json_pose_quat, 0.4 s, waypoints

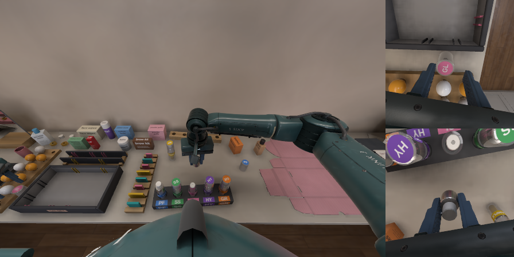R 417 -15 962, 1 0 -100, -11 99 0, 28. L 328 687 923, -1 1 -100, -98 20 1, 48. Base. Head 0 41. Camera 113 0 1407, 75 0 -66, 0 -100 0
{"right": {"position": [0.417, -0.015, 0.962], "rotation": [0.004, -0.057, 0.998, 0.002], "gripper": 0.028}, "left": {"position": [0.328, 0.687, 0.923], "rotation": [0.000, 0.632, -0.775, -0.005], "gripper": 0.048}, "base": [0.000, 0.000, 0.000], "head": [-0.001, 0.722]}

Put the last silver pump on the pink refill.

{"right": {"position": [0.395, -0.011, 1.009], "rotation": [0.000, -0.193, 0.981, -0.001], "gripper": 0.020}, "left": {"position": [0.328, 0.687, 0.924]}}
